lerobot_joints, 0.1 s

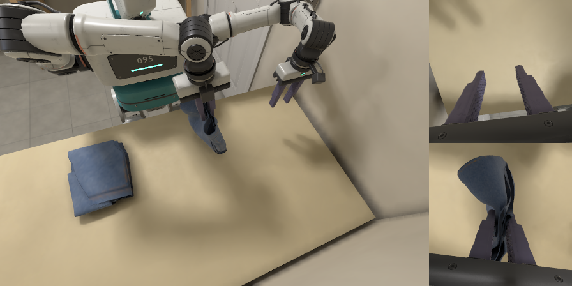R joints 136 -5 -104 73 -39 82 73, 375 124 1007, 0 14 -99, 2 99 14, 17. L joints -33 105 58 106 109 -108 30, 367 411 952, 0 0 -100, 0 -100 0, 50. Torso joints 210. Base. Camera 704 -29 1521, -40 24 -89, 37 93 9
{"right_j1.pos": 135.5, "right_j2.pos": -5.3, "right_j3.pos": -103.8, "right_j4.pos": 72.6, "right_j5.pos": -39.2, "right_j6.pos": 81.8, "right_j7.pos": 72.9, "right_grip.pos": 14, "left_j1.pos": -33.3, "left_j2.pos": 105.2, "left_j3.pos": 57.6, "left_j4.pos": 105.7, "left_j5.pos": 109.3, "left_j6.pos": -108.2, "left_j7.pos": 30.0, "left_grip.pos": 39, "t1.pos": 210.3, "forward.pos": 0.0, "left.pos": 0.0, "turn_left.pos": 0.0}

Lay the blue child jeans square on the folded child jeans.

{"right_j1.pos": 135.6, "right_j2.pos": -5.3, "right_j3.pos": -103.8, "right_j4.pos": 72.5, "right_j5.pos": -39.1, "right_j6.pos": 81.9, "right_j7.pos": 72.9, "right_grip.pos": 7, "left_j1.pos": -33.2, "left_j2.pos": 105.2, "left_j3.pos": 57.6, "left_j4.pos": 105.8, "left_j5.pos": 109.3, "left_j6.pos": -108.2, "left_j7.pos": 30.1, "left_grip.pos": 39, "t1.pos": 210.4, "forward.pos": -0.1, "left.pos": 0.0, "turn_left.pos": 0.0}
